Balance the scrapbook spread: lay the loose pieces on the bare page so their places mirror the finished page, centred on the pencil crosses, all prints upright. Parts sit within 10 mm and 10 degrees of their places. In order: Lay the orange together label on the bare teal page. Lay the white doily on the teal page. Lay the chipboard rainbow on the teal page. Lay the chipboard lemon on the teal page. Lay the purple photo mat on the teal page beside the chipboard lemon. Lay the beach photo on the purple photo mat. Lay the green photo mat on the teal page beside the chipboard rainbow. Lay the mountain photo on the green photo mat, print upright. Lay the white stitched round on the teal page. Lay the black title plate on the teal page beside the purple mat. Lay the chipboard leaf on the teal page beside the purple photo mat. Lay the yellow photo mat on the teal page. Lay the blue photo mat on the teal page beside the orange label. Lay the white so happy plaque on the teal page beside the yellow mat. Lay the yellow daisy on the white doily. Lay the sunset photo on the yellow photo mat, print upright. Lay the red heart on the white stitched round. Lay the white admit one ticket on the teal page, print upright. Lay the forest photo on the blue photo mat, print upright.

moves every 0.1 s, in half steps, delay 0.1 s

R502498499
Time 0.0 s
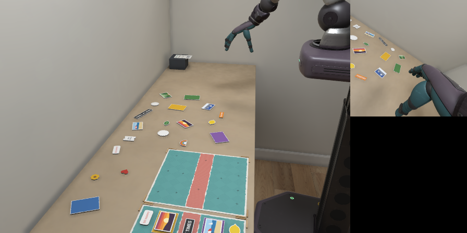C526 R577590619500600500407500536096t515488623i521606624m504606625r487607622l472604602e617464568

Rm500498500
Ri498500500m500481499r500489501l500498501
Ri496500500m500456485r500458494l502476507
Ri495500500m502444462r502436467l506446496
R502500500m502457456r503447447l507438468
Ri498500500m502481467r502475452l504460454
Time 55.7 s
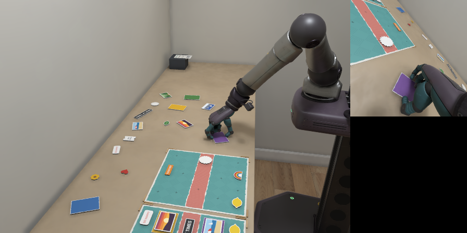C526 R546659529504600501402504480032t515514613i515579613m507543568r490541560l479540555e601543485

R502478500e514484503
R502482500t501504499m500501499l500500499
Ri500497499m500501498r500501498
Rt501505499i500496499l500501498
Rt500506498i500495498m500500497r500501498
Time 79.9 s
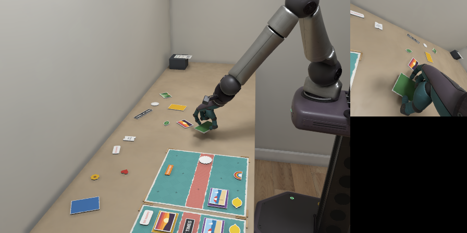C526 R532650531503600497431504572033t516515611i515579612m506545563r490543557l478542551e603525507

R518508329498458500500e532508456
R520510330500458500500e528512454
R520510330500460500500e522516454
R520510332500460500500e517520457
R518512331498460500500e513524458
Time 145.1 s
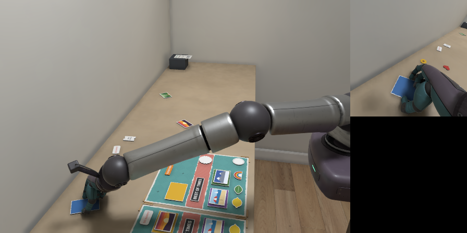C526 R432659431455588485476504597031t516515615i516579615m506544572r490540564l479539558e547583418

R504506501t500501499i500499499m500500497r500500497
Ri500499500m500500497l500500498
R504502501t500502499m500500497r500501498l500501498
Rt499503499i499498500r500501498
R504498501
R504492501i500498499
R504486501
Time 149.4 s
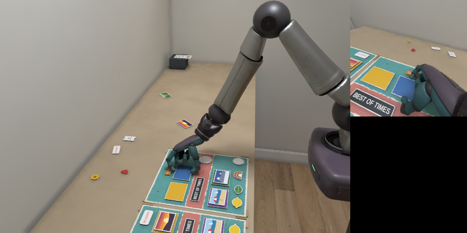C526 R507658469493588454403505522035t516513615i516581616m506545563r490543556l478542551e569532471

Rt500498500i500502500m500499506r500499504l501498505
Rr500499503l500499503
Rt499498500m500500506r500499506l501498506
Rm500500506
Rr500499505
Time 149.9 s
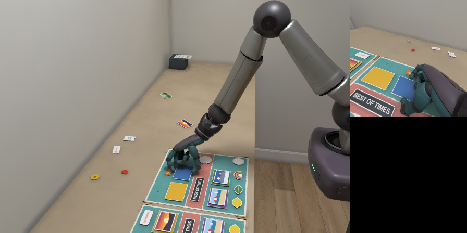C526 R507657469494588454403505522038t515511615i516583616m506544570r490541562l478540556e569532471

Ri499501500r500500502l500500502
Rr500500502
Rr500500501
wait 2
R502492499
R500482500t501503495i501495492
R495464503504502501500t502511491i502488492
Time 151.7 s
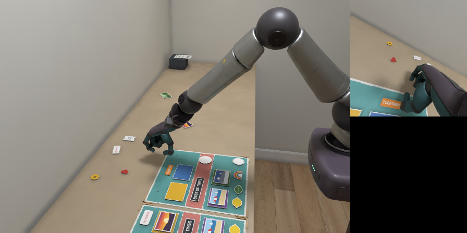C526 R485647483500600494410503544021t516521606i517571607m506544574r490540566l478539559e565533443

R356502579543476486500
R353512583533458490500
R363522585524444496500
R379528581515438500500
R402532570508440502500e470578649
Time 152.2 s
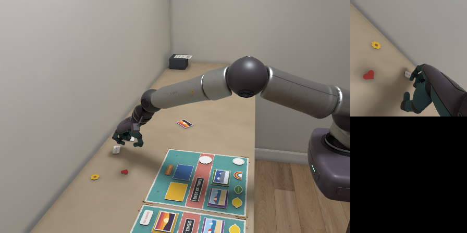C526 R456649499506598521403501523020t516522606i517571607m506544574r490540566l478539559e548561436

R429532554503452503500e482572628
R455534538501468504500
R478530523499482504500
R493520513
hold
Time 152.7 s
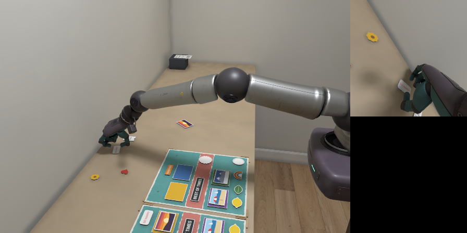C526 R443656508500597524400501496020t516522606i517571607m506544574r490540566l478539559e544574459

hold
R502500500
hold
R502500500
R504506501
R504516501
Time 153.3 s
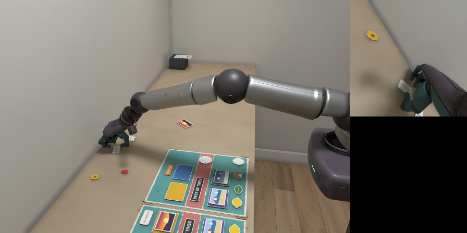C526 R443657508499597524400500495020t516522606i517571607m506544574r490540566l478539559e544576460

R504524501
R502522500t501504500i500497500
R502516500t501505500i500495500
hold
Ri500496501
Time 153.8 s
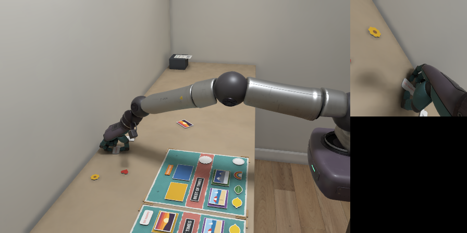C526 R443661508499597524400500495015t517526607i517568607m506544574r490540566l478539559e543578461

Ri500497501
Rt500501500
Rt500498500i500499500
Rt500502499i501496499m500500499r500500499
Rt500503499i501495499m500500497r500500497l501500498
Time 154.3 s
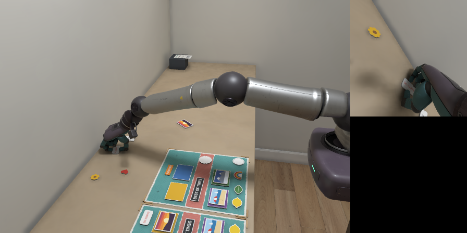C526 R443661508498597524400500495013t517527607i517566607m506544574r490540566l478539559e543578461

hold
Rm500500497r500500497l501500497
R504500499t500505498i500495498m500500497r500500497
R504496499i501494498m500500497l500500498
R504488501t500506498i501493498m500500497r500500497l500500498
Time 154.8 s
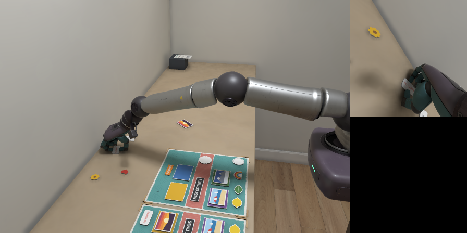C526 R443661508499597524400500495011t517528607i518565607m506544569r490540562l479539556e543578461

R504480501t500505498i501494498m500500497l501501498
R502480500502500500500t500503499i500496499m500500497r500501497l501501498
Rt500502499m500501498
Rl500501499
Rm500500501r500501500
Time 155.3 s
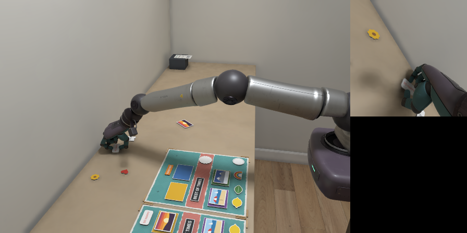C526 R443658508499597524400500495012t517528607i517564608m506544565r490541558l479540553e543576460

Rl500500501
hold
R506490500
R512476493500496500500
R528464480500490500500
R554458456498480500500
R586462429498472500500e546366489
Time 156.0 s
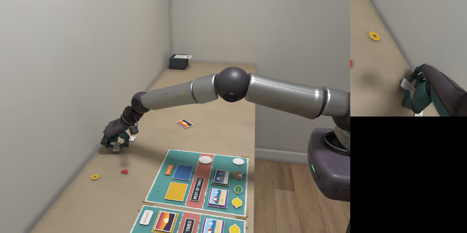C526 R444656507498597525400500493011t517528607i517564608m506544566r490542559l479540554e544572459

R612470400500466500500t500503498i501496498r500500501e565346498
R626476383500466500500i501495498e577350507
R626484375500472500500t500504498i501495497m500500499r500500499l500501499e579372507
R618490375t500505498i501494497m500500498r499501498l500501498e573396504
R605496378499500498500i501493497e564420493
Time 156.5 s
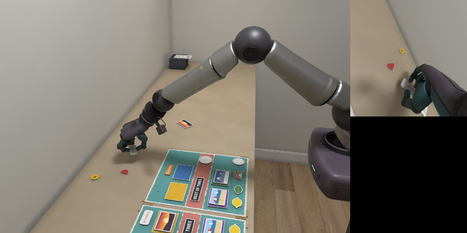C526 R464650489493597524404499473011t517528607i518564608m506544566r490542559l479541554e557544458

R590502382499516498500t500506497i501493497m500501498r500501498l500501498
R572508386499534498500m500501498r500501498
R557512391500546498500
R542516397500554500500e504494386
R534518406500556500500e500504403
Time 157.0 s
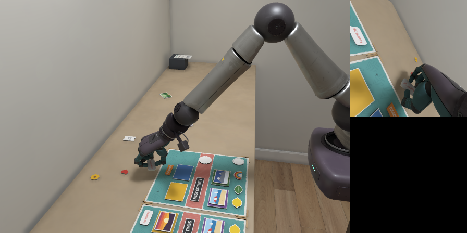C526 R482650465496597524401500485012t517528607i518564608m506545563r490543556l478542551e566531452

R526522420500552500500
R521528433500544498500
R514530454500530498500t500505498
R509530473500518498500i501494497
R505528489500508500500t500502498i501496498m500500501
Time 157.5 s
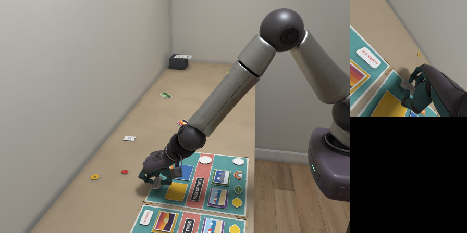C526 R487655448504597524402500519012t517528607i518564608m506545563r490543556l478542551e566533437

R503526497m500499502r500499502l501499501
R502520500m500499503l501499502
R501512502t500501499i501497499m500500501l500499501
R501506502t500501500i500499500m500501499r500501499l500501500
Rt500498500i500501500m500501498l500501499
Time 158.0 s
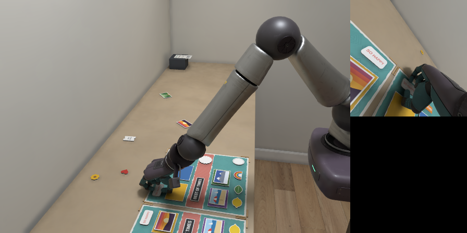C526 R487660447505597524403500522011t518528607i518565608m506544565r490542558l478541553e563537434

Rt499496501i499503500
Rr500500499l500500499
Rt500498500
R502498500t500499500
hold
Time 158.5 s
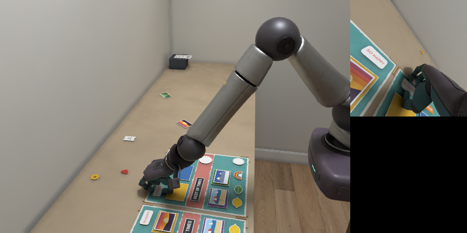C526 R487660447505597524403500522016t517525607i517568608m506545563r490543556l478542551e563537433

R502496500t500499500
hold
Ri500501500m500500501r500500501l500500501
Rt500501500m500499505r500500503l501498503
Rm500500506r500499503l500499503
Rm500500506r500498506l501498505
Rm500500505r500499504
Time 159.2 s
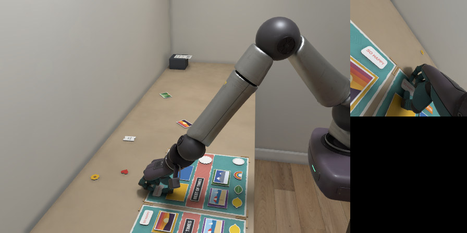C526 R487660447505597524403500522016t517525607i517568608m506545568r490542559l478541554e563537434

R502492500m500499504r500500504l500500503
R502486500t500499500i500501500m500499504r500500502l500500502
R497472503t499496500i499504500r500500502
R492458506
R467452514496502501500r500500502l501500501
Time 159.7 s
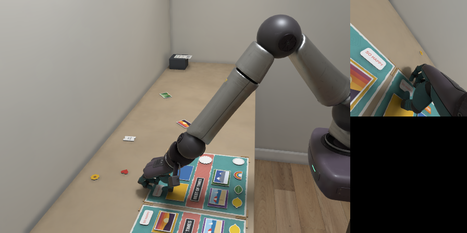C526 R487657447505597524402500522019t517524607i517571608m506544574r490541564l478540558e564536434

R434454525491504502500r500499501
R398464538487508503500i500500499r500499501
R368474549483508504500r500499501l500499501
R352482555480510505500e442580607
R345490558480510507500e437604602
